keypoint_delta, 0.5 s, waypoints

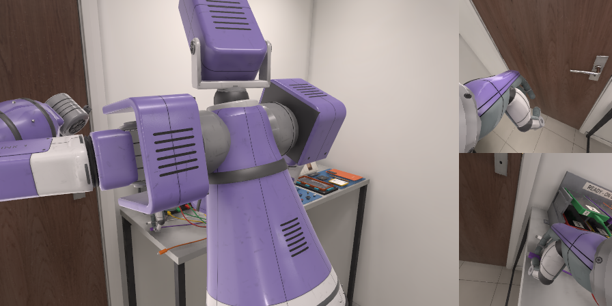R -250 570 1045, -21 97 -11, -41 1 91, 2, tips 18 34 106, 19 57 108, 6 44 64, -10 43 57. L -438 295 793, 3 94 34, 100 0 -9, 12, tips 18 -28 106, 18 -66 108, 6 -44 74, -10 -40 66. Base. Camera 1428, 0 27 96, 100 -1 0

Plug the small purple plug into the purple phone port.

R496504473510500493506500479t500503499i501496498m500499501r500500500 L500500501504500499495500500t500500501i500500499m500500500r500500500 B500500500
